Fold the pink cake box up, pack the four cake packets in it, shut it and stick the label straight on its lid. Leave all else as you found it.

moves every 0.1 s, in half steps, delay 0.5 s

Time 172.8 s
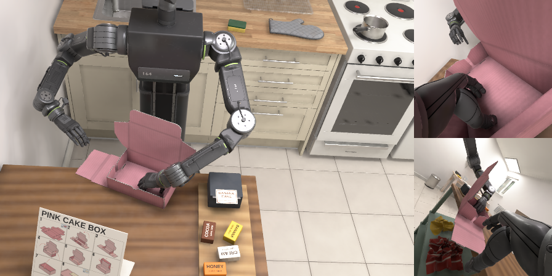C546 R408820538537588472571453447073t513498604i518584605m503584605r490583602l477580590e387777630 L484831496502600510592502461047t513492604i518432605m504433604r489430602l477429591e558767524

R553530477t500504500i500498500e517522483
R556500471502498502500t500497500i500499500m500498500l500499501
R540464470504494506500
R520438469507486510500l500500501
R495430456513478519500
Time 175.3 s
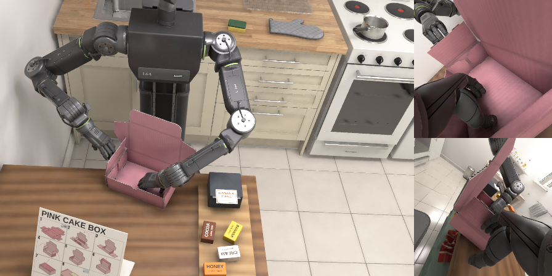C546 R437807517505600498593494464055t512506604i518573605m503573605r490574602l477573592e368774582 L484831496502599510592502461047t513492604i518432605m504433604r489430602l477429591e558767524

R523560491486502463500i500504500
R518550493496500492500
R518536495507500520500t500502500i500499500m500499501r500498500l500500499
R516524495516500543500t500507500i500496500m500498500
R514520495519500553500t501516499i500491500m500495500r500495500l500498499
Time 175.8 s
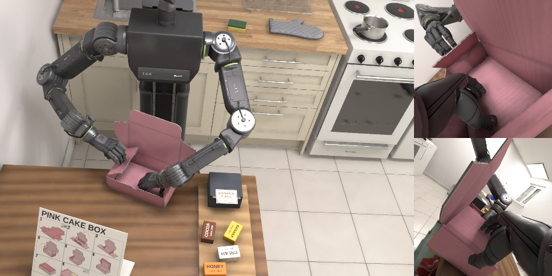C546 R448812513538592486586460468053t513506604i518571605m503573605r490574602l477573592e376785587 L484831496502599510592502461047t513492604i518432605m504433604r489430602l477429591e558767524

R510518495521500555500t500507500i500496500m500497500r500495500l499498499e504498432
R508522496519500553500t500507500i500495500m500496500r500493500l499496499
R504524498515502545500i500497500
R500528500512502535500t500506499i500496500m500496500r500496500l500497499
R494528502509502525500t500507499i500496500m500497500r500497500l500498500
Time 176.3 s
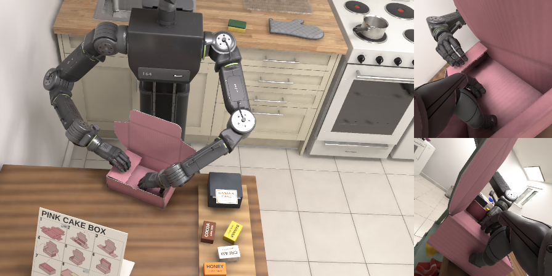C546 R452820512535593487587463467050t513509605i518572605m504573605r490572602l478571593e381789588 L484831496502600510592502461047t513492604i518432605m504433604r489430602l477429591e558767524

R492528502507500518500t500507499i500496500m500497500r500497500l500497500
R490522503505500512500i500496500m500497500r500499500l500497500
R492518504503500510500t500505500i500495500m500497500r500499500l500497500
R490512505i500495500m500497500r500498500l500497500
R490510505t500504500m500497500r500499500l500497500
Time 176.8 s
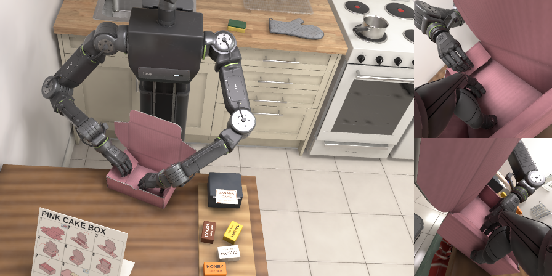C546 R452824511506600498593494464041t513513605i518567605m504568605r490565602l477566592e383790577 L484831496502600510592502461047t513492604i518432605m504433604r489430602l477429591e558767524

R490508505502500502500t500504499i500495499m500496500l500497500
R490506503t500504499i500495499m500496500r500499500l500497500
R492506504r500499500
R492506504
R494506504500500502500t500502499i500494499
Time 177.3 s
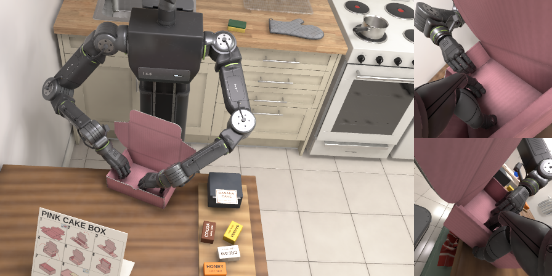C546 R450829512496600501593504464030t513521604i518563605m504564605r490563602l477562592e383790575 L484831496502599510592502461047t513492604i518432605m504433604r489430602l477429591e558767524

Rt501503499i500493499
R494506502498500498500t501504499m500495499
R492504502498500494500t501505499i499492499
R492504504497500490500t500506499i499491499r500498500
R492504504497500488500t500506499m500494499
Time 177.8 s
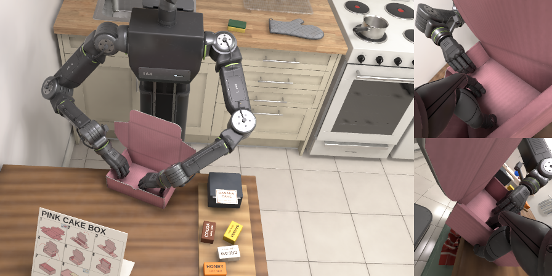C546 R449829512496600502593504464025t513525603i518562605m504563605r490562602l477558592e382789576 L484831496502600510592502461046t513491604i518432605m504432604r489430602l477429591e558767524

R492504504495500486500t500507498i500490498l500498500
R492504502495500486500t501507498i500489498r500497499
R492502502495500486500t501508497i500488497m500493498
R492502502495500486500t501509497i500488497m500492498
R492502502495500486500t501511497i500486497m500491498
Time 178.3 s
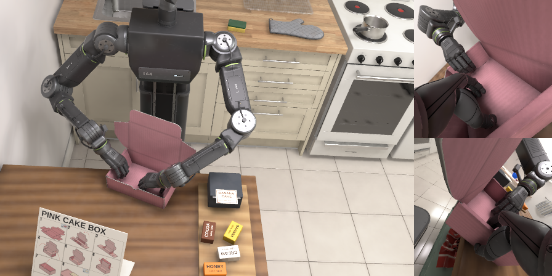C546 R449829513500600500593500464023t513527603i517562605m504563605r490563602l477559592e382789577 L484831496502600510592502461046t513491604i518432605m504432604r489430602l477429591e558767524

R492500502495500486500t501512496i500486497r500497500l501497499
R494500504495502486500t501512496i499485497m500491498
R494500504495502486500t501514495i499484496m500490497r500497500
R496500502495502486500t501515495i499485496m500491497r500496499l500497500
R496500502495500486500t502515494i500485496m501491497r500496499
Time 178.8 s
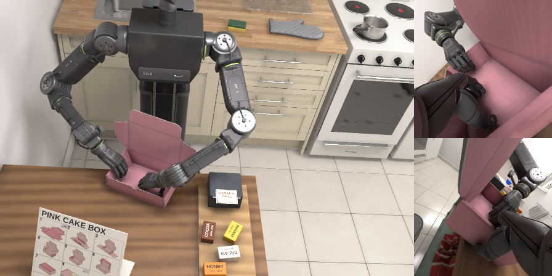C546 R448829513510599496593489465021t513528602i518562605m503562606r489562602l477559592e380788581 L484831496502600510592502461046t513491604i518432605m504432604r489430602l477429591e558767524

R496500500495500486500t502516493i500485495m501492497l500497500
R498500500493500486500t502517493i500485496m501492498l500496500
R498500500493502486500t502518492i499486495
R498500500495502486500t503519491i499485495m500493498r500498500l500496499
R498500500497502488500t503521490l501495499
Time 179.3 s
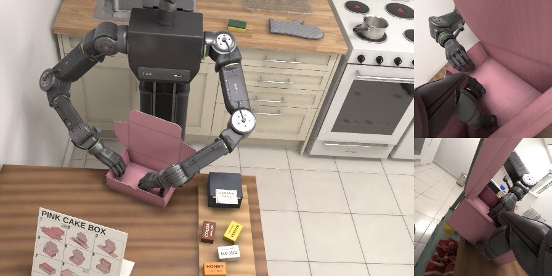C546 R448830513519598493591479465013t512532602i517557605m503557605r489559602l477558592e379787584 L484831496502599510592502461046t513491604i518432605m504433604r489430602l477429591e558767524

Rt503523489m500493497r500498500
R498500500i500485494r500497500l500496500
Rt503525487
hold
Rt504526486i499484494m500493497r501497499
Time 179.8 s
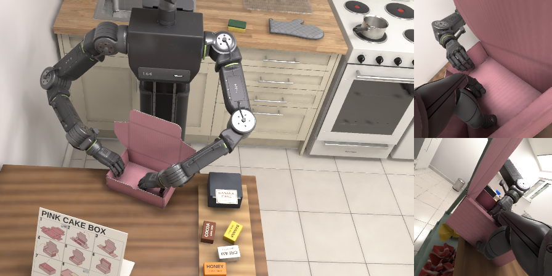C546 R448829513527596489590471467009t513532602i517554605m504554605r489556601l476557591e379787587 L484831496502600510592502461046t513491604i518432605m504433604r489430602l477429591e558767524

Rt504527485i499483493r501496499l501495500
hold
Rt504528484i499483493m500492497
R500500500500504496500
R502500500504504508500
R504500500509502521500
R504500500512502531500
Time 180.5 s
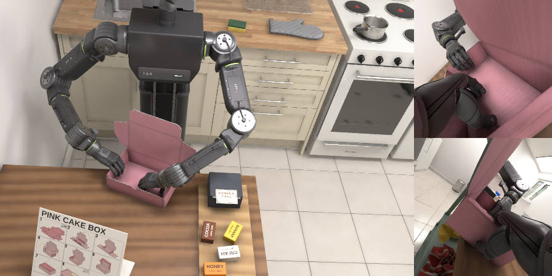C546 R448829513528595489590470467008t513532602i518553605m504554605r490554602l477557591e379787587 L484831496502600510592502461046t513491604i518432605m504432604r489430602l477429591e558767524

R506498498514504533500m500495497r500497499l500496499
R508498498512504531500t504528484i499483493m500493497l500496499
R506498498509502525500r500497499
R504498498l500498500
R502498500500500502500m501493498
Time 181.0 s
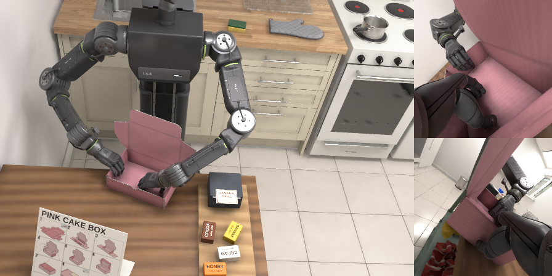C546 R448830513521598492592478467005t513534601i518551604m504551604r490553601l477554592e378787585 L484831496502600510592502461047t513492604i518432605m504433604r489430602l477429591e558767524

R500500500496502492500
R500500500493500482500
R500500502491500475500
R500500502490500473500
R498500502490500471500
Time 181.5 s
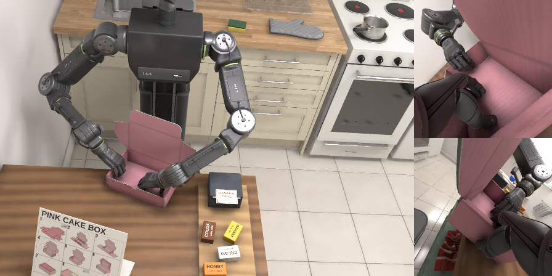C546 R448829513503600499594497465003t513534602i521550604m503551604r490551601l477551591e379787578 L484831496502599510592502461047t513492604i518432605m504433604r489430602l477429591e558767524

R498500502490500473500l500497500
R500500500493500480500
R500500500
hold
R500500500498504494500m500496498l501495499
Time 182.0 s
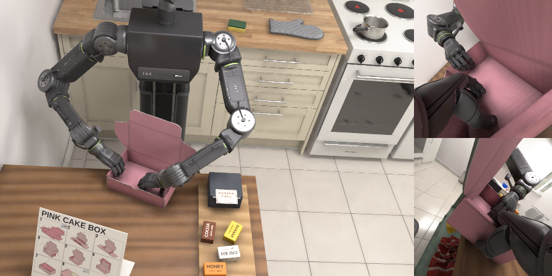C546 R448829513516598494592482465003t514534602i521549604m504550605r490551601l477552591e378786582 L484831496502599510592502461047t513492604i518432605m504433604r489430602l477429591e558767524

hold
hold
hold
R502502500502504502500t502524488i496487495m500497499r500499500l501498500
R504502500505504512500t501520491i496490496m499499499
R506504500509504521500t500516493i497492496m499500499r500500501l501499500
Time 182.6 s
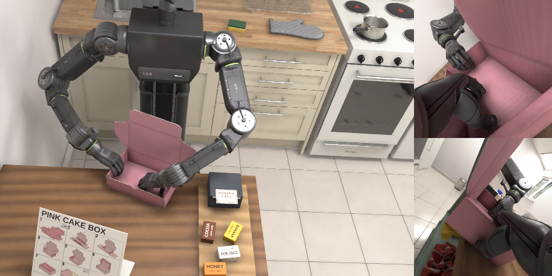C546 R448829513525596491591474467003t514533602i521549604m504549604r490551601l477553591e377786585 L484831496502599510592502461046t513491604i518432605m504433604r489430602l477429591e558767524

R506504498509504523500t500514495i499493497r500499500l501497499
R506506496509504525500t501511496i500493498m500499500
R506506496510502527500t501510496i500494498r500498499l500499500
R508508496510502529500t501509497
R506508496510500529500t501507498i499496499m500499500r500499500
R506508496507500520500t500503500i500499500m500500499
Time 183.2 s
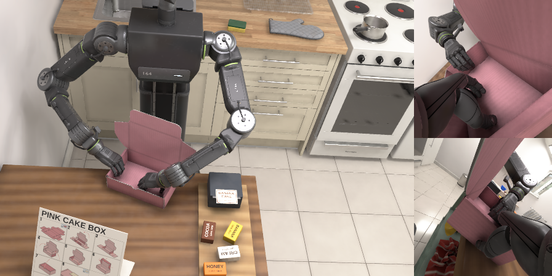C546 R448830513516598494592482466004t513534602i517550605m503551605r490552602l478553592e377786583 L484831496502600510592502461047t513492604i518432605m504433604r489430602l477429591e558767524

Rt500501500i500501501m500501500r500501500l500501500
Rt500500499i500502500m500502500r500502500l500502500
Rt500500499i500503500m500503500r500503500l500503500
Rt500499499i500503500m500503500r500504500l500503500
Rt500494500i500506500m500506500r500506500l500506500
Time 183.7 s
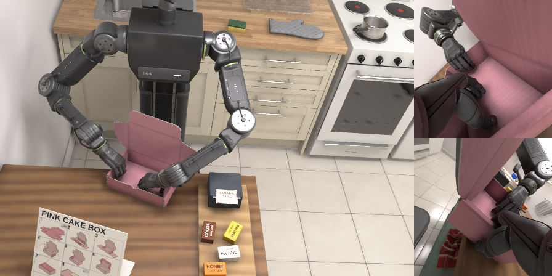C546 R448830513498600500593502464006t513532603i517550605m503551605r490551601l478552591e380787577 L484831496502600510592502461047t513492604i518432605m504433604r489430602l477429591e558767524

Rt500489501i500507500m500506501r500507501l500507500
Rt500489501m500505500
Rt500493501m500503500l499504500
Ri500502500
hold
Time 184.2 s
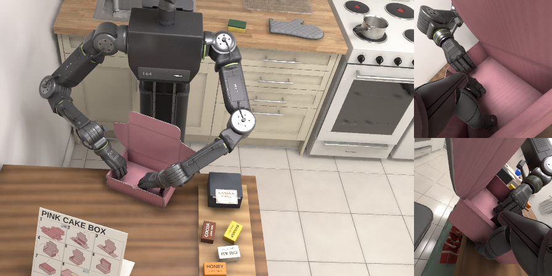C546 R448831513495600502593505464012t513529603i518553605m503554605r490554601l478555591e381788575 L484831496502599510592502461047t513492604i518432605m504433604r489430602l477429591e558767524

hold
hold
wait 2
R500496500
R502476500500500498500
R502452500498500496500e494494496
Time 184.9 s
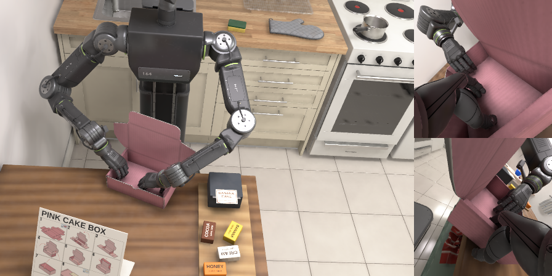C546 R448831513495600501593505464030t512518604i518561605m503561605r490560602l477563592e381788575 L484831496502599510592502461047t513492604i518432605m504433604r489430602l477429591e558767524

R504432500498500494500e484484491
R504424502496500494500e473468482
R500424504498500494500e467458480
R492428506
R479448509
R471470510
R475490511
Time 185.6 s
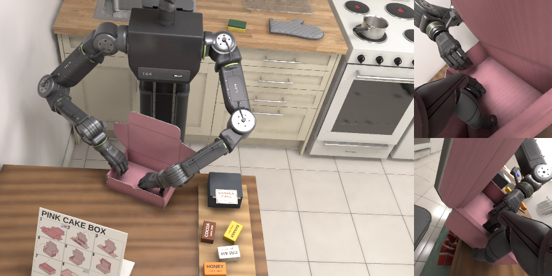C546 R448823513497600501593503464030t512518604i518561605m503561605r490560602l477563592e380787574 L484831496502599510592502461047t513492604i518432605m504433604r489430602l477429591e558767524

hold
hold
hold
hold
R502510498
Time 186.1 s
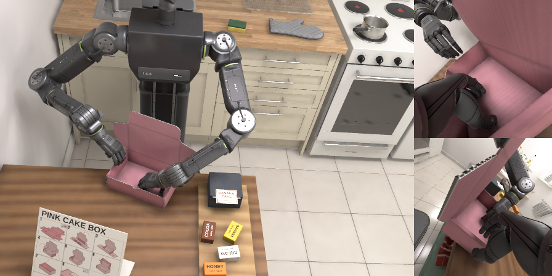C546 R445812514499600500593500464030t512518604i518561605m503561605r490560602l477563592e373779573 L484831496502599510592502461047t513492604i518432605m504433604r489430602l477429591e558767524

R502520498
R504524498
R504524498
R504520498
R504522500m500501502
R502520500m500503503
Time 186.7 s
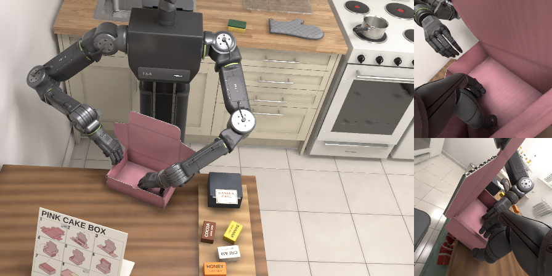C546 R444813515500600500593500464030t512518604i518561605m503561605r490560602l477563592e372777574 L484831496502599510592502461047t513492604i518432605m504433604r489430602l477429591e558767524

hold
hold
Rm500505505
Rm500506505
Rm500507506
